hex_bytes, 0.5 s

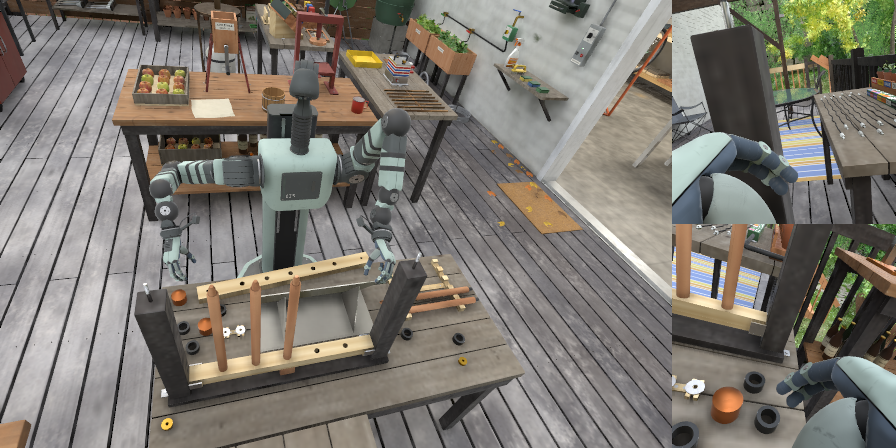R -347 993 766, 48 87 -8, -17 0 -99, 65, tips 13 0 104, 20 78 105, 5 78 105, -8 34 55. L 239 843 688, -42 69 -60, -62 26 74, 36, tips 13 -15 104, 20 -64 105, 5 -64 105, -9 -34 55. Base. Camera 1814, 10 68 73, 99 -15 0

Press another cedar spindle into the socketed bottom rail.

8008008008008008002F88008008008008008008008008008008008002107CA5C072747DA0C8CD800800800800800800800800800800800800800800800
